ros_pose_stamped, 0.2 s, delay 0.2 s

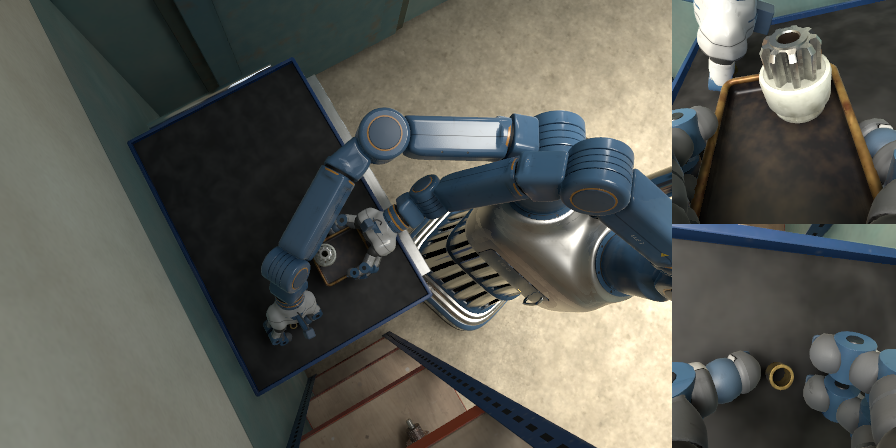R 634 -309 24, 38 38 -85, 90 -35 25, 27, tips 0 -26 108, 15 24 109, -15 24 109. L 430 -339 69, 88 -25 -41, -33 -94 -13, 87, tips 0 56 116, 15 -50 118, -14 -58 117. Camera 529 -286 1087, -12 -11 -99, -69 73 1
right_pose: {position: {x: 0.6336, y: -0.3085, z: 0.0243}, orientation: {x: -0.775, y: -0.567, z: -0.275, w: 0.041}}
right_gripper: {position: 0.0267}
right_thumb: {thumb_x: 0.0000, thumb_y: -0.0255, thumb_z: 0.1076}
right_index: {index_x: 0.0152, index_y: 0.0240, index_z: 0.1090}
right_middle: {middle_x: -0.0149, middle_y: 0.0236, middle_z: 0.1091}
left_pose: {position: {x: 0.4305, y: -0.3385, z: 0.0692}, orientation: {x: 0.819, y: -0.176, z: 0.544, w: 0.037}}
left_gripper: {position: 0.0872}
left_thumb: {thumb_x: 0.0000, thumb_y: 0.0556, thumb_z: 0.1161}
left_index: {index_x: 0.0152, index_y: -0.0504, index_z: 0.1177}
left_middle: {middle_x: -0.0145, middle_y: -0.0580, middle_z: 0.1169}

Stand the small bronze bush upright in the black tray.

right_pose: {position: {x: 0.6355, y: -0.3068, z: 0.0157}, orientation: {x: -0.775, y: -0.567, z: -0.275, w: 0.041}}
right_gripper: {position: 0.0273}
right_thumb: {thumb_x: 0.0000, thumb_y: -0.0257, thumb_z: 0.1072}
right_index: {index_x: 0.0152, index_y: 0.0247, index_z: 0.1090}
right_middle: {middle_x: -0.0149, middle_y: 0.0239, middle_z: 0.1091}
left_pose: {position: {x: 0.4304, y: -0.3386, z: 0.0680}, orientation: {x: 0.818, y: -0.174, z: 0.546, w: 0.039}}
left_gripper: {position: 0.0715}
left_thumb: {thumb_x: 0.0000, thumb_y: 0.0497, thumb_z: 0.1169}
left_index: {index_x: 0.0152, index_y: -0.0490, index_z: 0.1177}
left_middle: {middle_x: -0.0135, middle_y: -0.0490, middle_z: 0.1179}
